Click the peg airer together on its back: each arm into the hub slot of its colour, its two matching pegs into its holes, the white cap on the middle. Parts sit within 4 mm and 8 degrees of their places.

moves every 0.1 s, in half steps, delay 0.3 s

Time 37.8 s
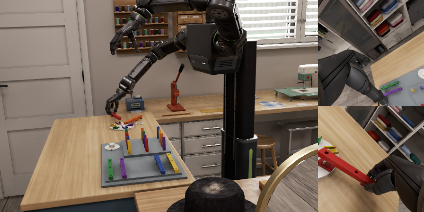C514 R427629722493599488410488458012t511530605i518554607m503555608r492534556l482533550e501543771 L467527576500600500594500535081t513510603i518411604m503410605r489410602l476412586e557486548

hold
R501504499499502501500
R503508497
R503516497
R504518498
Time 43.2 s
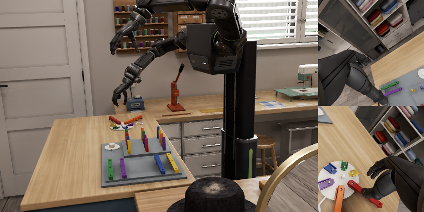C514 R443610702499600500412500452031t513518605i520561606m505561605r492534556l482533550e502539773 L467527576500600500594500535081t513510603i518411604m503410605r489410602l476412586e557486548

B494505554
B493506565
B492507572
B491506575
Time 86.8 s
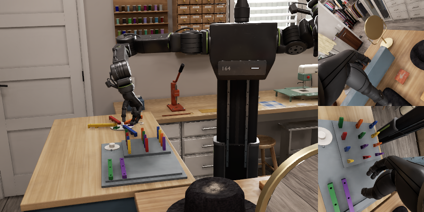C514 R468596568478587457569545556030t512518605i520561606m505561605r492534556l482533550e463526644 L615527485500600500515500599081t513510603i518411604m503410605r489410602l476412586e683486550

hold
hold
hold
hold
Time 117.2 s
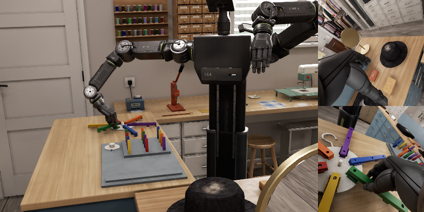C514 R434630672506599513590500457011t513529606i518553607m502552607r492534556l482533550e455537700 L583542531500600500532500595081t513510603i518411604m503410605r489410602l476412586e662500581

R503504500507502495500
R503508500512502489500
R503514500512502489500
R503518500
R501518501
R503516503501500499500
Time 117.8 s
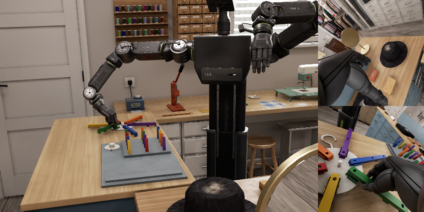C514 R434631672509598517590499456011t513529606i518553607m502552607r492534556l482533550e455539699 L583542531500600500532500595081t513510603i518411604m503410605r489410602l476412586e662500581

R503510503
hold
hold
hold
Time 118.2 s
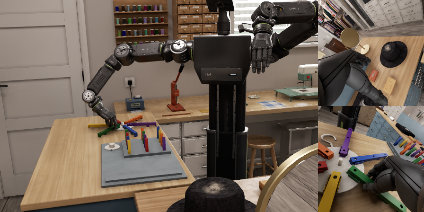C514 R434635672512598519590498456011t513529606i518553607m502552607r492534556l482533550e454542695 L583542531500600500532500595081t513510603i518411604m503410605r489410602l476412586e662500581

hold
R501500501t499501499i500497499m500496498
Rt499500500i500499500m500499500
R501498501t500499500i500501500m500501500
R503492503499500501500i500502500m500503500
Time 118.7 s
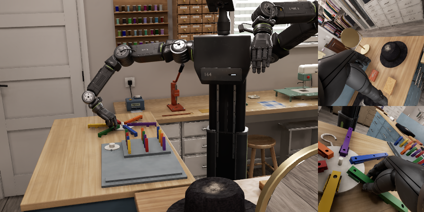C514 R434635672512597519590498456012t513528606i518553607m502552606r492534556l482533550e454542695 L583542531500600500532500595081t513510603i518411604m503410605r489410602l476412586e662500581

R503484505493504505500t500499500i499503500m500503500
R505474512488506508500t500498500i499503500m500503500
R506472529481510512500t500493499i500506499m501507499
R507476546477512514500t500493499i502505499m502506499
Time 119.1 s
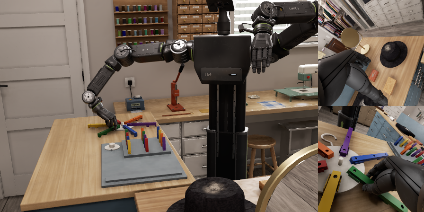C514 R434634672511598518590498456016t513526606i518555607m502554607r492534556l482533550e454542696 L583542531500600500532500595081t513510603i518411604m503410605r489410602l476412586e662500581

R507484558475512516500i502503499m502503499
R506494556478510515500i502500499m502500499
R506504541e513488530
R504514522492504506500t500500499e506502514
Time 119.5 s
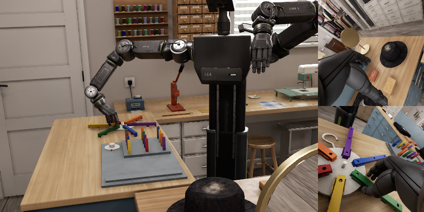C514 R434631677505600507587499451028t513520605i519560606m504560606r492534556l482533550e457534703 L583542531500600500532500595081t513510603i518411604m503410605r489410602l476412586e662500582

R503520508t500501500e499516501
R499524504
R499524504
R497528503i500500501m501501501
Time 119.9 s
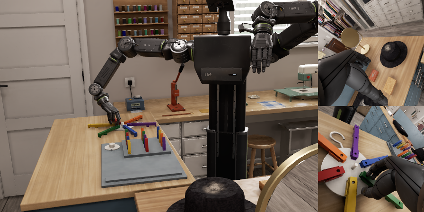C514 R435632682500600500586500448028t513519604i520559605m505559605r492534556l482533550e459533707 L583542531500600500532500595081t513510603i518411604m503410605r489410602l476412586e661500581

hold
hold
R493516505i500502502m501503502
R496508504i500503502
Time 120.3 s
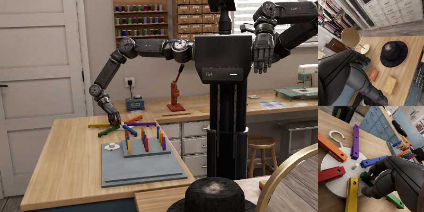C514 R435633682501600499585499448025t513520605i520558604m505557604r492534556l482533550e458534706 L584542530500600500532500595081t513510603i518411604m503410605r489410602l476412586e661500581

R496508504m501504502
Ri500503502m500504502
hold
Ri500502501
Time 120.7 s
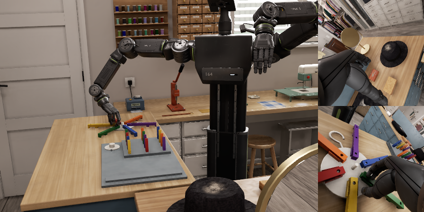C514 R435633682501600499585499448026t513520605i520558605m506558605r492534556l482533550e458534706 L584542530500600500532500595081t513510603i518411604m503410605r489410602l476412586e661500581

hold
R499510501
R499504501t500498500i501504501m500504501
R499494501m500505501
R500470503i501505500
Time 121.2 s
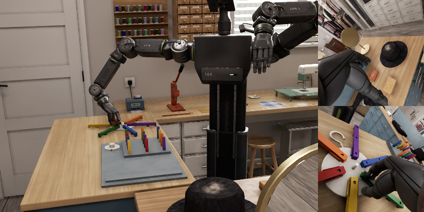C514 R435632682501600500585499448027t513520605i520559606m505559606r492534556l482533550e458534707 L583542531500600500532500595081t513510603i518411604m503410605r489410602l476412586e661500581

R501436501m500503500
R503406503i500500499m500499499
R506390503i499498499m500497499
R504398501i499497499
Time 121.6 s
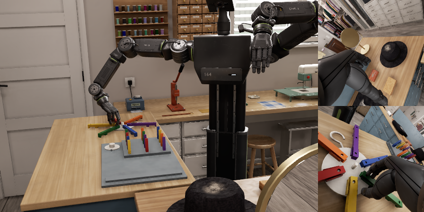C514 R434631682500600500586500448033t513518605i520563606m505563606r492534556l482533550e459533708 L583542531500600500532500595081t513510603i518411604m503410605r489410602l476412586e661500581

R503420500
R501450501i500499500
R501474501
hold
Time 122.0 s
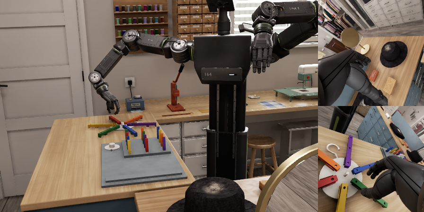C514 R435613682499600500586501448031t513518605i520561605m505561605r492534556l482533550e465523715 L583542531500600500532500595081t513510603i518411604m503410605r489410602l476412586e662500581

hold
hold
B500500499
B501501491
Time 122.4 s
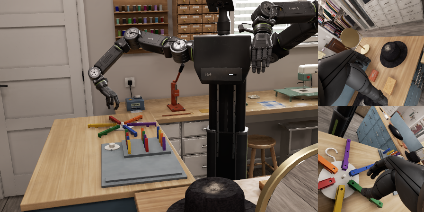C514 R434610682500600500586500448030t513518605i520561605m505561605r492534556l482533550e466522716 L583542531500600500532500595081t513510603i518411604m503410605r489410602l476412586e661500581

B504504475
B506507457
B508508442
B510509433
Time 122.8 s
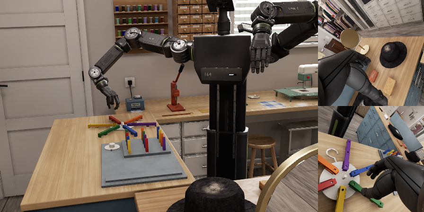C514 R435610684500600500585500447030t513518605i520561605m505561605r492534556l482533550e466522717 L581542531500600500534500594081t513510603i518411604m503410605r489410602l476412586e661500581

B511510430
B510510432
B508509439
B507507452
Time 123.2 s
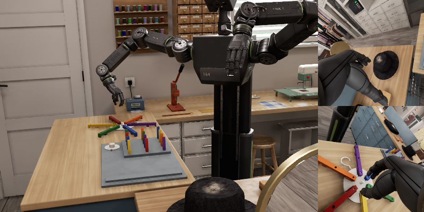C514 R441610704500600500575500434030t513518605i520561605m505561605r492534556l482533550e476522730 L559542528500600500549500587081t513510603i518411604m503410605r489410602l476412586e648500566

B505505469
hold
hold
hold
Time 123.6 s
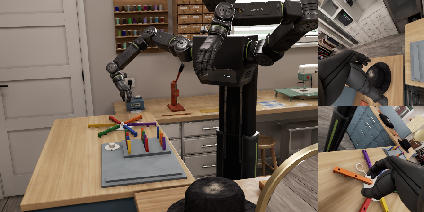C514 R450610722500600500563500423030t513518605i520561605m505561605r492534556l482533550e490522743 L539542530500600500562500578081t513510603i518411604m503410605r489410602l476412586e631500552

hold
hold
hold
hold
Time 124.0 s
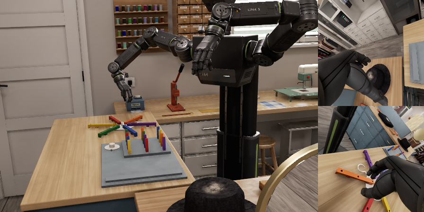C514 R450610723500600500562500422030t513518605i520561605m505561605r492534556l482533550e491522744 L537542530500600500563500578081t513510603i518411604m503410605r489410602l476412586e629500550

Rt500496500i500505501m500496497
Rt500488501i498515502m499485488
Rt500478500i496523500m499476471
Rt500476498i495522497m500481465
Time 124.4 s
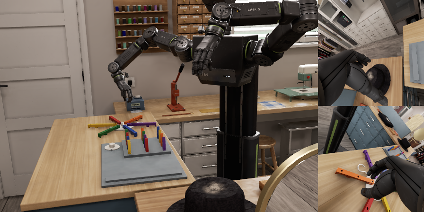C514 R450610723500600500562500422030t513518605i520561605m505561605r492534556l482533550e491522744 L537542530500600500563500578081t513510603i518411604m503410605r489410602l476412586e628500550

Ri495514497m501492474
Rt500491498m501500486
Rm500500493
Ri499500500
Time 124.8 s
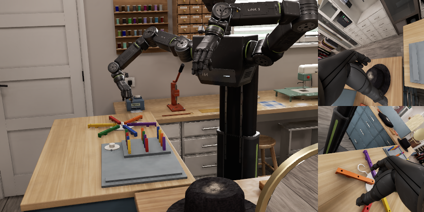C514 R450610723500600500562500422053t513495605i516585605m505537573r492534556l482533550e491522744 L537542530500600500563500578081t513510603i518411604m503410605r489410602l476412586e628500550

R503498500t500508501i499497501
R504498496500498500500t500512501i500492501
R505498486499496501500t500512501i500489501
R508498459497490500500t500512500i500489500
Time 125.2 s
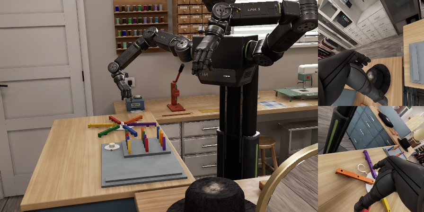C514 R450610723500600500562500422061t513490603i513589604m505537563r492534556l482533550e491522744 L537542530500600500563500578081t513510603i518411604m503410605r489410602l476412586e628500550

R510498429496482502500t500512500i500488500
R514498392493472502500t500513500i500487500
R518498363492464503500t500513500i500487500
R520498343489460503500t500510500i500488500
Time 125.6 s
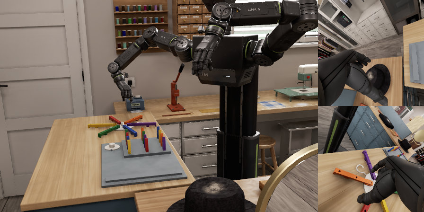C514 R450610720500600499565500424039t513505605i513576605m505537562r492534556l482533550e491522744 L537542530500600500563500578081t513510603i518411604m503410605r489410602l476412586e628500550

R521498333487456502500t500502500i500498500
R521498330487456502500t500503499i500493499r500500499l500500499
R522498329487456502500t500501500i500498500r500500499l501500500
R520498328486456501500t500502500r500500499
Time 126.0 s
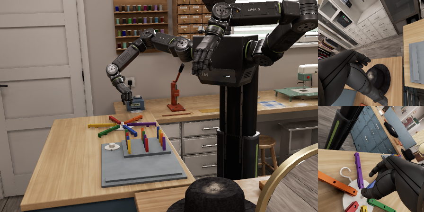C514 R452610698499600495578498438017t513519605i513561605m505536562r492534556l482533550e487524742 L537542530500600500563500578081t513510603i518411604m503410605r489410602l476412586e628500550

R520498328487456499500t501510498i501491498m500500499r500500499l500500499
R520498328487456499500t500502500i500498500m500500501r500500501l499500500
R520498328489456498500t500505499i500495499m501500500r500500501l500500499
R522498326487456496500t500511497i501490497m500500498r500500498l500500498e437570363
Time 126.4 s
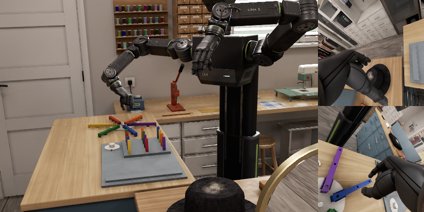C514 R455610670501599489591495459015t513520604i513559605m505536562r492534555l483533550e477533733 L537542530500600500563500578081t513510603i518411604m503410605r489410602l476412586e628500550

R522498326487456496500t499498501i499502501m500501500r500500501l501500500e440540342
R520498328487456496500m500500501r500500501e446502323
R521496333489456498500e459474312
R517498349490460499500l500500501e476458314
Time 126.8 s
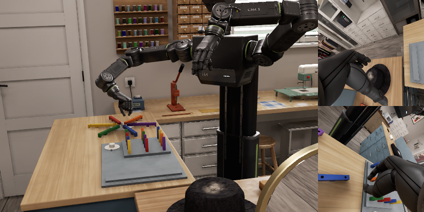C514 R458610639507598482599490486000t513530603i514549603m505536561r492534554l482533548e463548710 L537542530500600500563500578081t513510603i518411604m503410605r489410602l476412586e629500550

R513504369493466499500e495458326
R509516403494474500500e506474358
R506528436494484500500e512494400
R504530469
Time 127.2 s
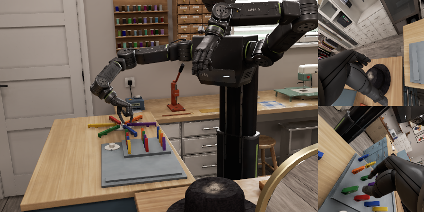C514 R460611616513597479599488507011t512523605i513556606m505536562r492534556l482533550e458546688 L537542529500600500563500578081t513510603i518411604m503410605r489410602l476412586e629500550

R502526489497496500500
hold
hold
hold
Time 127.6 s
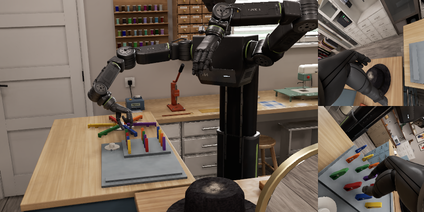C514 R461615605516596479598488517011t512523605i513556606m505536563r492534556l482533550e459543669 L537542529500600500563500578081t513510603i518411604m503410605r489410602l476412586e629500550

R504500501
hold
hold
R503508503
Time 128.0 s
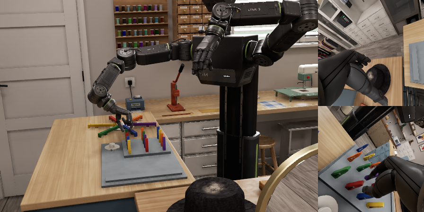C514 R461616605516596478598488518011t512523605i513556606m505536563r492534556l482533550e459544668 L537542529500600500563500578081t513510603i518411604m503410605r489410602l476412586e629500550

R502524504500502500500
R502536504
R502542504
R503536503501502501500
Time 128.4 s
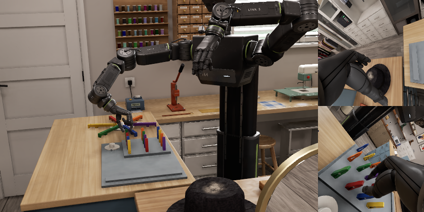C514 R461617605516596478598488518011t512523605i513556606m505536563r492534556l482533550e459544668 L537542529500600500563500578081t513510603i518411604m503410605r489410602l476412586e629500550

R503530503
R501520501
R501510501499500501500
hold
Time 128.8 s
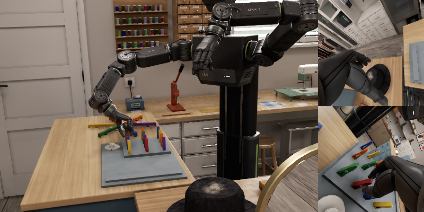C514 R461624605516596479598488516011t512523605i513556606m505536563r492534556l482533550e460549666 L537542529500600500563500578081t513510603i518411604m503410605r489410602l476412586e629500550

hold
hold
hold
hold
R502500504
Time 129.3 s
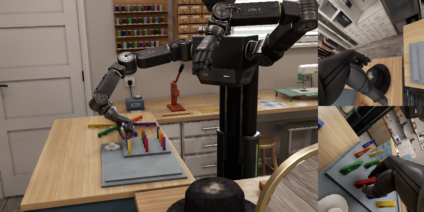C514 R461625605515596478598488516011t512523605i513556606m505536563r492534556l482533550e460549666 L537542529500600500563500578081t513510603i518411604m503410605r489410602l476412586e629500550

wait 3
Rt500502500i500498500
Rt500507500i500494500
R501500501
R501502501t501506500i501493500
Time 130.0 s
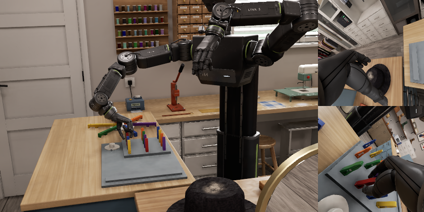C514 R461625606515596478598488516011t512523605i513556606m505536562r492534556l482533550e460549666 L537542529500600500563500578081t513510603i518411604m503410605r489410602l476412586e629500550

Rt501506500i501493500
Rt500502499i500497499
R501500501t500507497i501493497m500500499r500500499l500500499
R501498501t501511495i502489495m500500497r500500497l500500498
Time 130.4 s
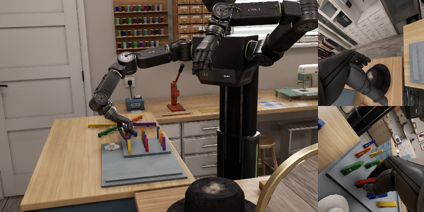C514 R461625606515596478598488516003t512528605i513551606m506536562r492534556l482533550e460550666 L537542529500600500563500578081t513510603i518411604m503410605r489410602l476412586e629500550

R501496501t501514495i502487495l501500498
R503488503i502488496m500500497l501500498e498490493
R503476503t501511497i501490497m500500497r500500498l501501498
R503448503t501507498i501494498r500500498
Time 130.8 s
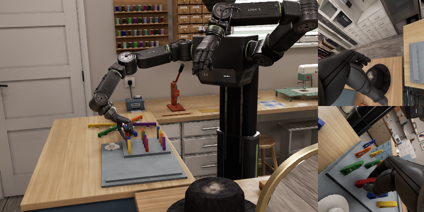C514 R461625606515596478598488516001t512529604i513549605m506536560r492534554l482533548e460550666 L537542529500600500563500578081t513510603i518411604m503410605r489410602l476412586e629500550

R502422504t501505499i501495498m500500497r500500498l500500498
R498398511500506500500r500500498l500500498
R494390527500516500500t501506498i501494498r500501498e486442560
R485400556500536500500t501508498i501493498l500501499
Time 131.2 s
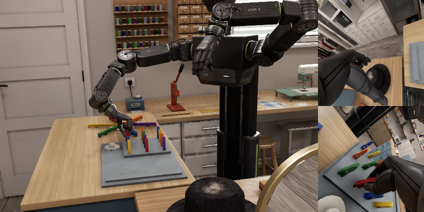C514 R461619606515596478598489516001t512529604i513550605m506537557r492534552l483534546e459545668 L537542529500600500563500578081t513510603i518411604m503410605r489410602l476412586e629500550

R478420588501556499500t501510497i501492497m500501499r500501499l500501499
R468450619500576497500i501490497r500501498
R462474641500590497500t502511496i502489496m500501498l500501499
R459490654499598499500t502512496i502488496l500501499
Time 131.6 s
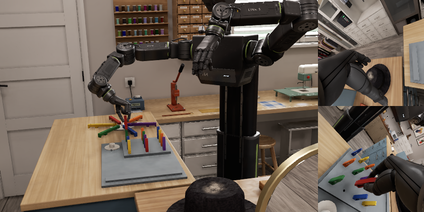C514 R459603612511597476599489501001t512530604i513550605m506537555r492535550l482534545e457537683 L537542529500600500563500578081t513510603i518411604m503410605r489410602l476412586e629500550

R459496657499602499500r499501499
R459498657499604499500l500500499e611540691
R459498657500604497500m500500499
R459500654500604497500
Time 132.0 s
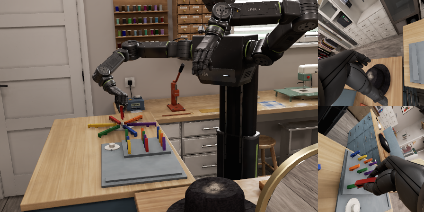C514 R452600635498596473587489452001t513530604i513549605m506538553r492535548l482535543e466538717 L537542530500600500563500578081t513510603i518411604m503410605r489410602l476412586e629500550

R459500654501604499500
R457500655500604500500
R456498657501604501500
R455498655501604501500
